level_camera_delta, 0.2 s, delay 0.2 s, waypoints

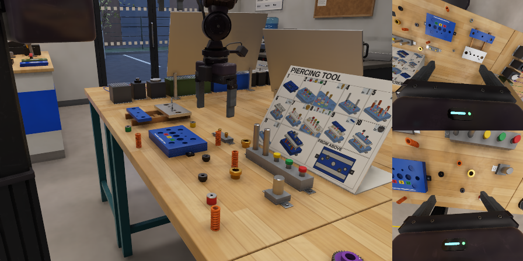R 49 211 793, 0 100 0, 61 0 -79, 110. L -93 -61 1182, 0 100 0, -62 0 79, 110. Base. Camera 403, 0 33 94, 100 1 0

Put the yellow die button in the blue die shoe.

R499500500501500500500 L499500500500500500500 B538505492
